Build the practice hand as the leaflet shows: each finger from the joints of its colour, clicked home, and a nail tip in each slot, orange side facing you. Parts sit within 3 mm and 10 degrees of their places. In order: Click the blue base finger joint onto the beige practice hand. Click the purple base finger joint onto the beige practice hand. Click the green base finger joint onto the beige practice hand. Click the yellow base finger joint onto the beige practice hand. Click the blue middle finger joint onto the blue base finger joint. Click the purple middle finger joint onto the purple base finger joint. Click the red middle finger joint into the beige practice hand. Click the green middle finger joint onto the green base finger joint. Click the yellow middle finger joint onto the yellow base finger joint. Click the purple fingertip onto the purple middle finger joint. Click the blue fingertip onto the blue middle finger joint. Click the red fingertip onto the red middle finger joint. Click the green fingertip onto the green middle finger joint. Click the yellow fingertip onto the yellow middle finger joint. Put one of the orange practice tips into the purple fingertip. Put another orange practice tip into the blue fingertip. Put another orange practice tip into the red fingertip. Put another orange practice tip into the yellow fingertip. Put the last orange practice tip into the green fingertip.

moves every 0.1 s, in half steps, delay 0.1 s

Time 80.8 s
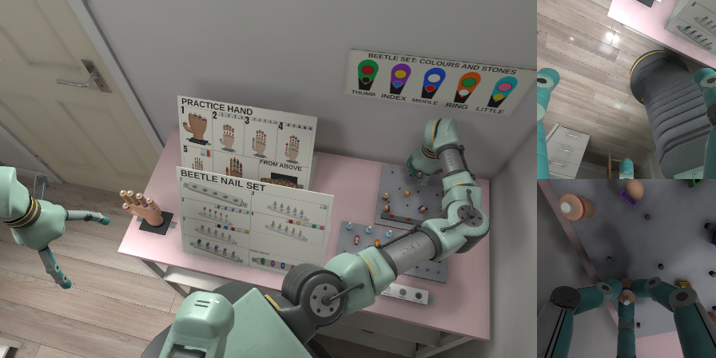C560 R593776404501600505410503457011t500486645i512507646m488506646e585708331 L380688322500600500578500563142t500582647i571459647m429459647e348645261

R447416488500494500500
R423416484500490500500t500519489i475486482m524486482
R393418478500482498500t500521487i473484479m527485479
R374420473500476498500t500523486i470483476m529483477
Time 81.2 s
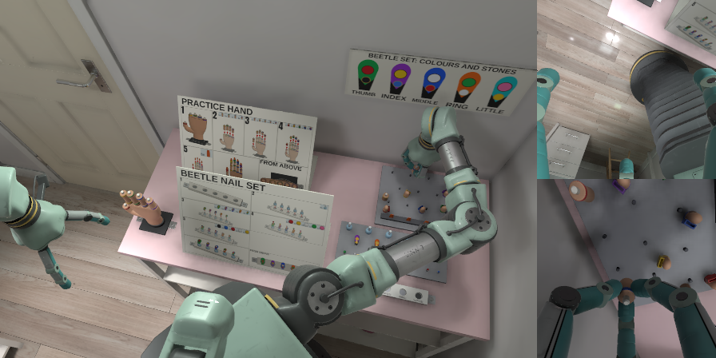C560 R584762403501600506411504454011t500486645i512507646m488506646e587703329 L380688322500600500578500563142t500582647i571459647m429459647e348645260

R362424471498470500500e498478512
R356428470498470500500e490482528
R354430470498470500500e483478543
R354430472498470500500e476476554
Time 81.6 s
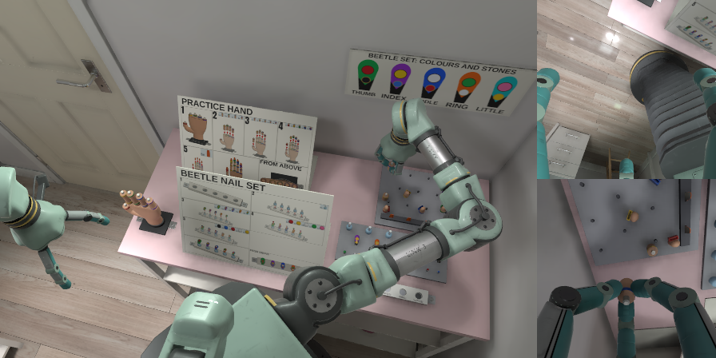C560 R564751399501600506419504441011t500486645i512507646m488506646e587700330 L380688322500600500578500563142t500582647i571459647m429459647e348645261

R354430472498468502500
R354430472498468502500
R354430472498468500500
R354432472498470500500
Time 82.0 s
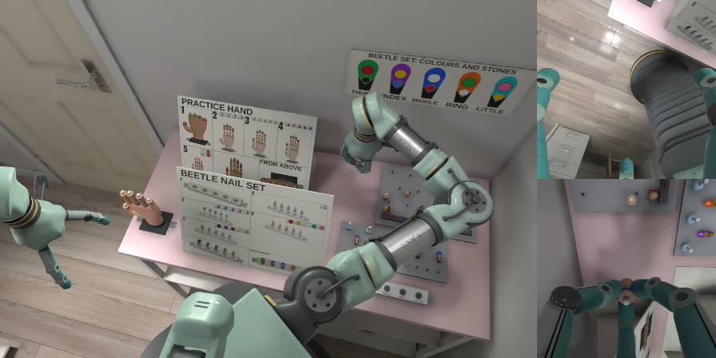C560 R539739395500600505431504428011t500486645i511507646m488506646e583696339 L380688322500600500578500563142t500582647i571459647m429459647e348645261

R352432475498470500500
R353430477498470500500
R353430477500470500500t500518490i476486483m524487483e409442591
R355430476500468500500t500516491i479488485m521488485e400434587
